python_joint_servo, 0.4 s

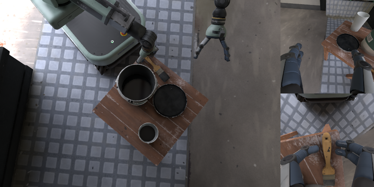R joints -21 73 69 0 -73 -70, 483 0 452, -1 0 -100, -3 100 0, 38, tips 0 -28 130, 12 27 131, -12 27 131. L joints 16 84 136 53 -62 13, 727 188 644, 60 -56 -57, -69 -73 0, 126, tips 0 75 145, 12 -74 147, -12 -74 147. Torso joints 332. Camera 799 -328 1660, -15 14 -98, 64 77 1
right.servo_j([-0.372, 1.268, 0.069, 0.001, -1.273, -1.227])
right.gripper.move(0.038)
right.move_thumb(0.000, -0.028, 0.130)
right.move_index(0.012, 0.027, 0.131)
right.move_middle(-0.012, 0.027, 0.131)
left.servo_j([0.285, 1.467, 0.136, 0.932, -1.081, 0.228])
left.gripper.move(0.126)
left.move_thumb(0.000, 0.075, 0.145)
left.move_index(0.012, -0.074, 0.147)
left.move_middle(-0.012, -0.074, 0.147)
torso.move(0.332)

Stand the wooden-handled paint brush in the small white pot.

right.servo_j([-0.373, 1.261, 0.070, 0.001, -1.267, -1.226])
right.gripper.move(0.028)
right.move_thumb(0.000, -0.023, 0.130)
right.move_index(0.012, 0.022, 0.131)
right.move_middle(-0.012, 0.022, 0.131)
left.move_middle(-0.012, -0.073, 0.147)
